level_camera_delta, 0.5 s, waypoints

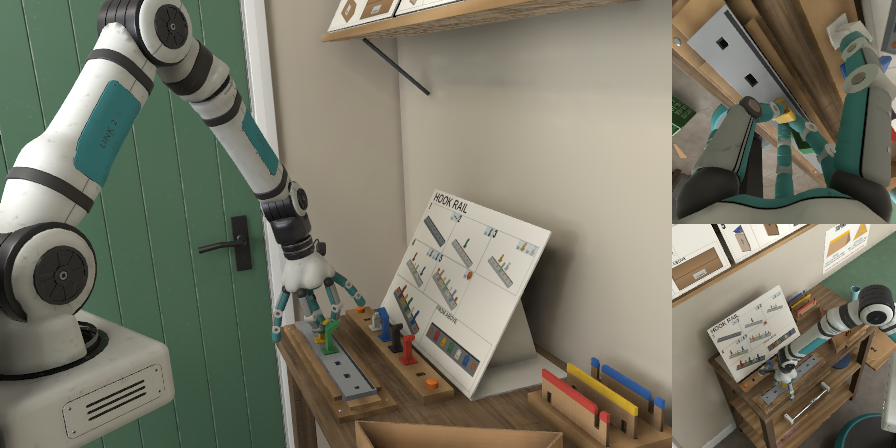R -60 485 1148, 21 98 4, 32 -3 -95, 10, tips 0 -13 146, 91 -30 144, 8 11 145, -7 11 146, -90 -30 144. Base. Camera 548, -2 24 97, 100 7 0

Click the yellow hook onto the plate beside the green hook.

R500506499500500500490t500521486i499500500m490485489r510484488l502501501 B500500500
